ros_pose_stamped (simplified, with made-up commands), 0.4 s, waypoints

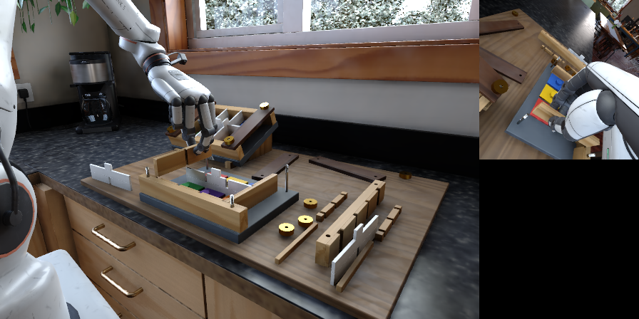R 510 212 119, 0 -5 -100, 13 -99 5, 6, tips 21 53 177, 33 80 178, 10 80 178, -14 60 80, -31 60 72. Base. Camera 76 -392 334, 65 68 -33, 72 -70 -3
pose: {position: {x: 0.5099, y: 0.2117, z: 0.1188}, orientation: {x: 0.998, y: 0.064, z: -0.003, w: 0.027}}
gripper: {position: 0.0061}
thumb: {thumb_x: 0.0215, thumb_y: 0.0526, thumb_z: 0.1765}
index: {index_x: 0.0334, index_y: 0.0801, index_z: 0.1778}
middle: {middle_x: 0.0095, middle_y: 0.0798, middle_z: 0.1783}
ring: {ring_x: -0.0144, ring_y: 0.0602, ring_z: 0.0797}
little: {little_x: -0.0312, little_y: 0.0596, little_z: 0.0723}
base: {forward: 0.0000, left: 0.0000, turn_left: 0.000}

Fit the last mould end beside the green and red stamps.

pose: {position: {x: 0.5106, y: 0.2114, z: 0.1095}, orientation: {x: 0.997, y: 0.065, z: -0.008, w: 0.030}}
gripper: {position: 0.0000}
thumb: {thumb_x: 0.0243, thumb_y: 0.0779, thumb_z: 0.1669}
index: {index_x: 0.0312, index_y: 0.0687, index_z: 0.1736}
middle: {middle_x: 0.0082, middle_y: 0.0670, middle_z: 0.1719}
ring: {ring_x: -0.0143, ring_y: 0.0598, ring_z: 0.0800}
little: {little_x: -0.0306, little_y: 0.0593, little_z: 0.0725}
base: {forward: 0.0006, left: 0.0006, turn_left: 0.000}
